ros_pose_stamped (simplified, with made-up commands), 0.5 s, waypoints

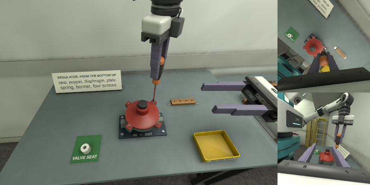R 374 -200 240, 0 100 0, 100 0 0, 70. L 475 -60 250, 0 -1 -100, 84 -54 1, 29. Base. Head 0 46. Camera 150 0 489, 70 0 -72, 0 -100 0
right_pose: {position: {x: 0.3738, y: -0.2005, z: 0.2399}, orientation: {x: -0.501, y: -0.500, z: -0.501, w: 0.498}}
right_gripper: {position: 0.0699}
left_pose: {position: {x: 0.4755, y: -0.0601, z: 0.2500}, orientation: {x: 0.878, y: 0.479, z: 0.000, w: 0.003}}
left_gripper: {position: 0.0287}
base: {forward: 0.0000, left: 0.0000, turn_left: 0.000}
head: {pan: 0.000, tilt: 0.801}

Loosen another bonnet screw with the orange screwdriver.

right_pose: {position: {x: 0.3744, y: -0.2008, z: 0.2395}, orientation: {x: -0.500, y: -0.500, z: -0.502, w: 0.498}}
left_pose: {position: {x: 0.4745, y: -0.0601, z: 0.2561}, orientation: {x: 0.945, y: 0.326, z: -0.001, w: 0.002}}
left_gripper: {position: 0.0001}
head: {pan: -0.003, tilt: 0.800}
